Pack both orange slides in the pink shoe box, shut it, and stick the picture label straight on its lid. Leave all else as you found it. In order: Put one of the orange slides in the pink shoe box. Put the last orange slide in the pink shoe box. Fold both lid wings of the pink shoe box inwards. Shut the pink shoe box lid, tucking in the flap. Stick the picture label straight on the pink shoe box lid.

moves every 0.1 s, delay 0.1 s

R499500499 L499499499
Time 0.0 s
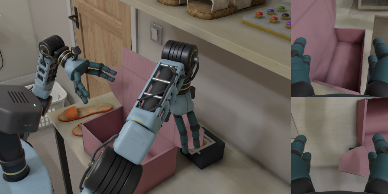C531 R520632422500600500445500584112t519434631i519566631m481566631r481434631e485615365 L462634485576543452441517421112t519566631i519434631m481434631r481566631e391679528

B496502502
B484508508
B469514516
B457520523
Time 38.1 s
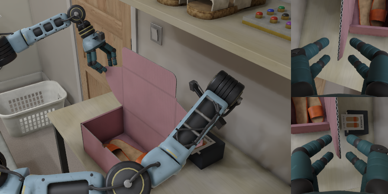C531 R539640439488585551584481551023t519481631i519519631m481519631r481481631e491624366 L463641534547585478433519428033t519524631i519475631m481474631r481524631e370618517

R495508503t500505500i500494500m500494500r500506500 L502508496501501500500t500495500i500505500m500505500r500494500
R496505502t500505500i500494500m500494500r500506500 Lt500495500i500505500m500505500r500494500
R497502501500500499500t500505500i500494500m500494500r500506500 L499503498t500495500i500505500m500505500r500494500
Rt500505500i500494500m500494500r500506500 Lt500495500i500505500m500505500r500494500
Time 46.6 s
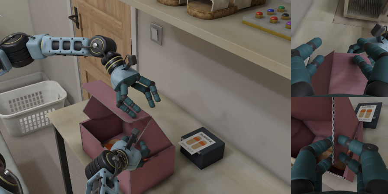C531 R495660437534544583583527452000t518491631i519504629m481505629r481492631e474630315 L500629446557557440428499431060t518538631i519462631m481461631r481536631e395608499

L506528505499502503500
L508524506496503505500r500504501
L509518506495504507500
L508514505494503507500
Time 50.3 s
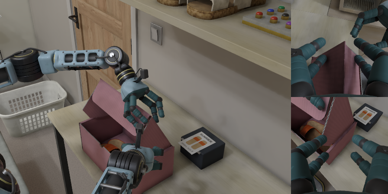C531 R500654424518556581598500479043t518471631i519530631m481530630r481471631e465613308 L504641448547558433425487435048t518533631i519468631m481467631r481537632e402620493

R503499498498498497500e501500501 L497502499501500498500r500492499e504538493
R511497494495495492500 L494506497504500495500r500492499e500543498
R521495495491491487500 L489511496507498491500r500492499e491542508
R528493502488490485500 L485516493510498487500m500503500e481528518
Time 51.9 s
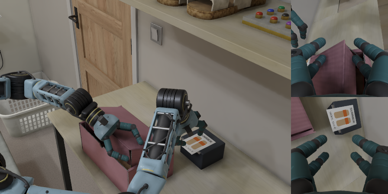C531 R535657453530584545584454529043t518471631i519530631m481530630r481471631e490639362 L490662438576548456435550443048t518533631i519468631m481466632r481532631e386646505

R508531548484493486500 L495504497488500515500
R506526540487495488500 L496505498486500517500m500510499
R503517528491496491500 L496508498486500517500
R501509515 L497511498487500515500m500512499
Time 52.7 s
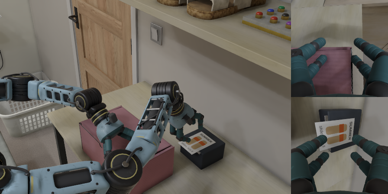C531 R539671473542586529571449549043t518471631i519530631m481530630r481471631e485636387 L488668436559557443425513435048t518533631i519468631m481469631r481530631e388647502

L499501501r500498500
L498490504m500506499r500499500
L495482513500500501500m500503499r500500501
L487480531501500501500m500496501r500501501
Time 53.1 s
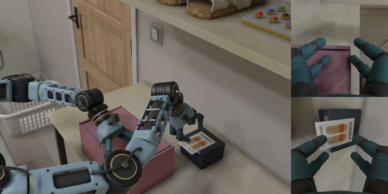C531 R539671473543586529570448549043t518471631i519530631m481530630r481471631e485637387 L488668436557557441425507434048t518533631i519468631m481476630r481528631e388647502

L480484547501500502500m500492501r500504500
L474488558501500502500
L473491562501500502500
L473492564501500502500
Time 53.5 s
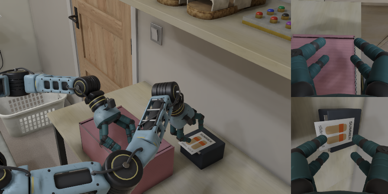C531 R539671473543586529570448549043t518471631i519530631m481530630r481471631e485637387 L483662449556559442425506434048t518533631i519468631m481471631r481530631e381644508

L474493564502500503500r500501500
L474493564502500503500
L473492563502500503500
L473492561501500503500
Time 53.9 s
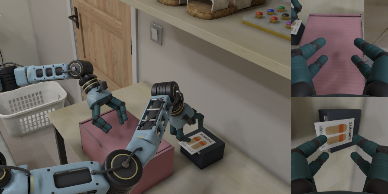C531 R539671473543586529570448549043t518471631i519530631m481530630r481471631e485637387 L474660471555561443425505434048t518533631i519468631m481469631r481532631e370643514

L476493556
L480495546501500502500
L486496532
L492498517
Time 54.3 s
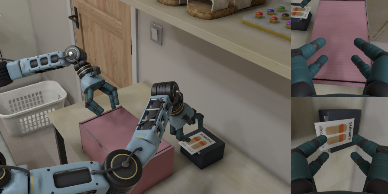C531 R539671473543586529570448549043t518471631i519530631m481530630r481471631e485637387 L466658491553563443425504434048t518533631i519468631m481469631r481532631e362641517

hold
hold
hold
hold
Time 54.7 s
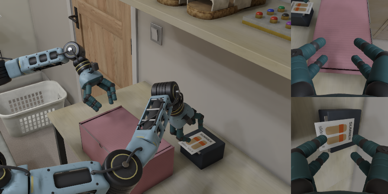C531 R539671473543586529570448549043t518471631i519530631m481530630r481471631e485637387 L464657496553564444425504434048t518533631i519468631m481469631r481532631e361640517

hold
L500499499
hold
L500500499
L500500499
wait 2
R497510497 Lt500495500i500505500m500504500r500495500
R495520496 Lt500488500i500512500m500511500r500488500
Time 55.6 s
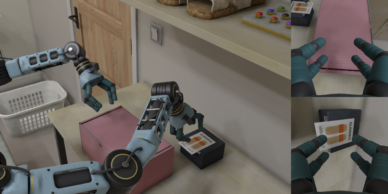C531 R539671473543586529570448549043t518471631i519530631m481530630r481471631e485637387 L465657496553564444425504434048t518532631i519468631m481469631r481532631e361640517

R493525494 Lt500488500i500512500m500511500r500488500
R492523493 Lt500496499i500507499m500506499r500494499
R492520494 Lt500487496i500520494m500520494r500481494
R493519495 Lt500495499i500506499m500505499r500494499
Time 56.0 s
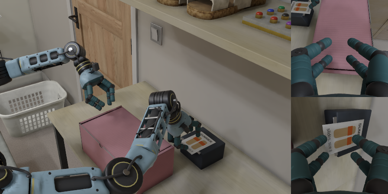C531 R537679471543586529570448549043t518471631i519530631m481530630r481471631e485641385 L465657496553564444425504434026t518522631i519480631m481479630r481521631e361640517

R496519497 Lt500487496i500518493m500517494r500482493
R498519498 Lt500504502i500493503m500493503r500507503
R502513501 Lr500508503
R504506502 Lm500490504
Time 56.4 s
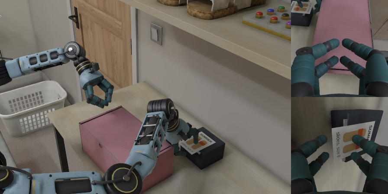C531 R536685471543586529571449549043t518471631i519530631m481530630r481471631e484644383 L465657496553564444425504434008t518514629i519490629m481488628r481511628e361640517

hold
hold
hold
Li500499500
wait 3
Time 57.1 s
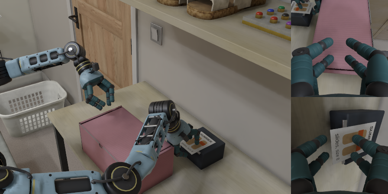C531 R537686472543586529570448549043t518471631i519530631m481530630r481471631e484644385 L465657496553564444425504434021t518519631i519481631m481481631r481519631e361640517

Rt500505500i500496500m500496500r500505500
hold
Rt500505500i500496500m500496500
Rt500505500i500496500m500496500r500505500
Rt500505500i500496500m500496500r500504500
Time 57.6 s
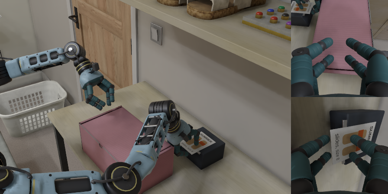C531 R537686472543586529570448549034t518476631i519526631m481526631r481476631e484644385 L465657496553564444425504434021t518519631i519481631m481481631r481519631e361640517

Rt500505500i500496500m500496500r500504500
Rt500505500i500496500m500496500r500504500
Rt500505500i500496500m500496500r500504500
Rt500505500i500496500r500504500
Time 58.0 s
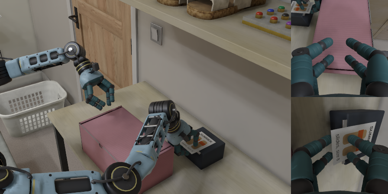C531 R537686472543586529570448549023t518482631i519521631m481522630r481481631e484644385 L465657496553564444425504434021t518519631i519481631m481481631r481519631e361640517

Rt500505500i500496500m500496500r500504500
Rt500505500i500496500r500504500
Rt500505500i500496501m500497501r500504500
Rt500505500i500496501m500497501r500504500
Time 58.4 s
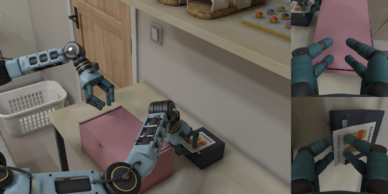C531 R537686472543586529570448549012t518489631i519517631m481518630r481485631e484644385 L465657496553564444425504434021t518519631i519481631m481481631r481519631e361640517

Rt500505500i500496500m500496500r500504500
Rt500505500i500499500m500495500r500504500
Rt500501500m500495500r500499501
Rt500502499i500495498m500497499r500502499
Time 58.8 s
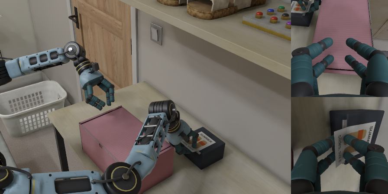C531 R537686472543586529570448549005t518494632i519515632m481514631r481490631e484644385 L464657496553564444425504434021t518519631i519481631m481481631r481519631e361640517

Rt500507496i500487495m500490495r500509496
Rt500512494i500481492m500483492r500517492
Rt500512494i500481491m500482491r500516492
R499496498t500509495i500481491
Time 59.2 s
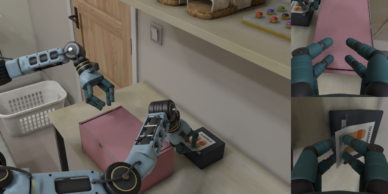C531 R537686472543585529570448549000t518497629i519512631m481512630r481495628e484644385 L465657496553564444425504434021t518519631i519481631m481481631r481519631e361640517

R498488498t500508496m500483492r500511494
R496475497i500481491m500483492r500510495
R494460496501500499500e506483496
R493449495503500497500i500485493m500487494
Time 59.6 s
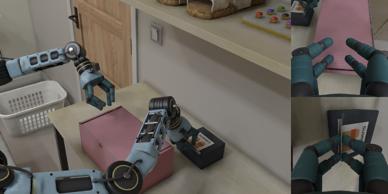C531 R537681472543586529570448549000t519498629i519509630m481509629r481497627e484643384 L465658496553564444425504434021t518519631i519481631m481481631r481519631e361640517

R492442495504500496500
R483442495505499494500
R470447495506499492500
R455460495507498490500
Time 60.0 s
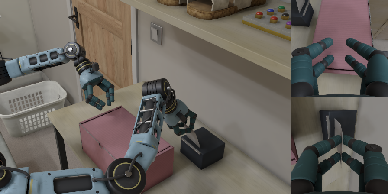C531 R533662470547581534567442546000t518498629i519509630m481508629r481497628e487637381 L465657496553564444425504434021t518519631i519481631m481481631r481519631e361640517

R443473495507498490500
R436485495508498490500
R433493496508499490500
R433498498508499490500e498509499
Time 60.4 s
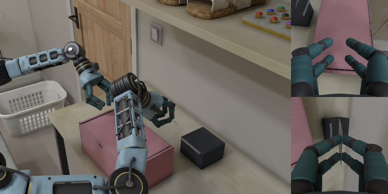C531 R515653469556571542558430542000t518498629i519509630m481508629r481497628e489638374 L464657495553564444425504434021t518519631i519481631m481481631r481519631e361640517

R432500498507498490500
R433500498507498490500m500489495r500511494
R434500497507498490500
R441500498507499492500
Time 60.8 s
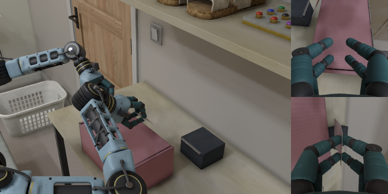C531 R492652468564560548548420536000t518498629i519509630m481508629r481497628e488641375 L465657496553564444425504434021t518519631i519481631m481481631r481519631e361640517

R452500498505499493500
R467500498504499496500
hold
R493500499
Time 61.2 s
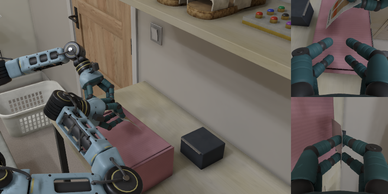C531 R477652468567552553541414532000t518498629i519509630m481508629r481497628e485644381 L464657496553564444425504434021t518519631i519481631m481481631r481519631e361640517

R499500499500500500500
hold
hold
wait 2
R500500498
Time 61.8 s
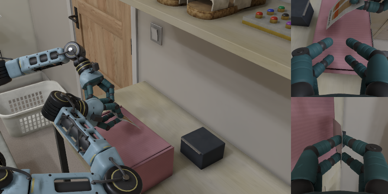C531 R476652468567552553541414532000t518498629i519509630m481508629r481497628e485644381 L464657496553564444425504434021t518519631i519481631m481481631r481519631e361640517

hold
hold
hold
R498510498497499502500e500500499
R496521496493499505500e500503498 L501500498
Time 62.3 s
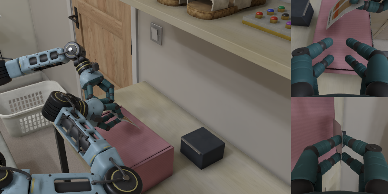C531 R476652468567552553541414532000t518498629i519509630m481508629r481497628e485644381 L464657496553564444425504434021t518519631i519481631m481481631r481519631e361640517

R495530495491498507500 L511502493
R494531494490499509500 L524505487
R494530495490499511500 L540509480500501501500
R495527495490499512500 L551513476
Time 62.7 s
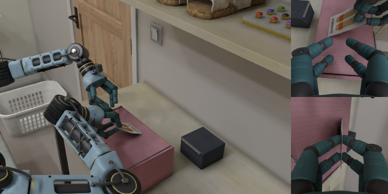C531 R475662467562562548547422541000t518498629i519509630m481508629r481497628e485646380 L469658493552564444425504434021t518519631i519481631m481481631r481519631e365640516

R496523496491500511500 L555514474
R497518497493500510500t500507497r500512493 L551514475501501500500
R498511498 L537515481
L523516487
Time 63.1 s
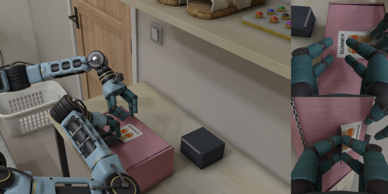C531 R474670466553574541556433548000t518498629i519509630m481508629r481497628e483649381 L487663485550564442423502436021t518519631i519481631m481481631r481519631e382640509

R499501499499500501500 L510518494
L504517498
L500513499
hold
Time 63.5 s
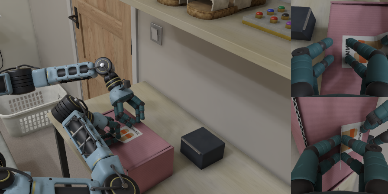C531 R473671465552576540557434549000t518498630i519509630m481508629r481497628e483650380 L491668483551564443423503436021t518519631i519481631m481481631r481519631e388641505

hold
Lr500501501
hold
Rt499500500i500503499m500503499r500499500 Lr500501502
Rt500499500r500499500 Lr500502502
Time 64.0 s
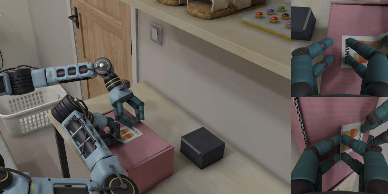C531 R473671465552576540558434549000t518498630i519509630m481508629r481497628e483650380 L491668483551564443424504436021t518519631i519481631m481481631r481518630e388641505

Rt501500500i500503499m500503499r500501500
Ri500503499m500503499r500501500
Rt500501500i500504500m500504500
Ri500505501m500505501 Lr500503502
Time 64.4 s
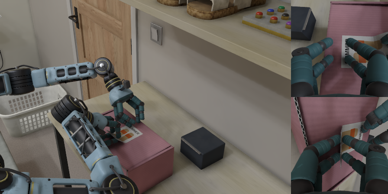C531 R473671465552576540557435549000t519497630i519513629m481512628r481496629e483650380 L491668483551564443424504436021t518519631i519481631m481480631r481518630e388641505

Ri500506501m500505501
Ri500506501m500505501 Lm500501501
Lr500503503
Lr500504503
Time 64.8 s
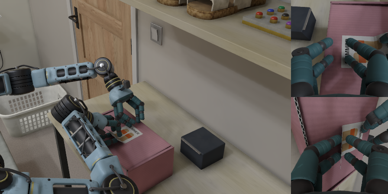C531 R473671465552576540557434549006t519497630i519519630m481518629r481496629e483650380 L491668483551564443424504436021t518519631i519481631m481481631r481518630e388641505

hold
Lm500501500
Ri500505500m500505500
Lr500505502
Ri500505500m500505500
R499499498i500505500m500505500 Lm500502500
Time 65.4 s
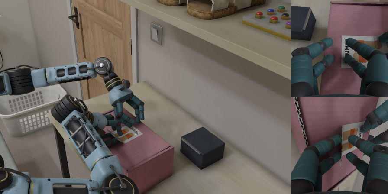C531 R473671465552575540557434549011t518497630i519524630m481522629r481496629e483650380 L491668483551564443424503436021t518519631i519481631m481481632r481518631e388641505

R497499497i500506500m500505500
R497499497i500506500m500505500 Lr500505502
R497499497 Lm500501499r500505502
R497498497
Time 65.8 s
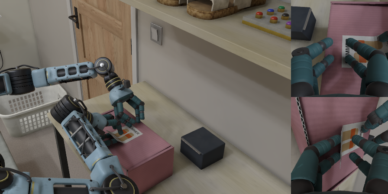C531 R473671465552576540557435549017t518497630i519530630m481527629r481495629e483650380 L491668484551564443423503436021t518519631i519481631m481482631r481519631e388641505

R497498497 Lr500505502
hold
R497498497
R497498497i500502500m500505500
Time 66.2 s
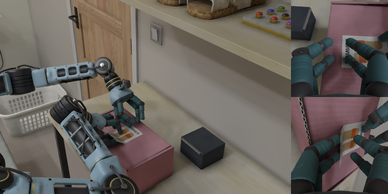C531 R472671465552576540557435549019t518496631i519532630m481529629r481495629e483650380 L491668483551564442423503436021t518519631i519481631m481482631r481519631e388641505

R496498497
R493498494501500499500 Lm500500501
R491498492 L500510499
R489497490501500498500i500501501m500501501 L501510500500500500500
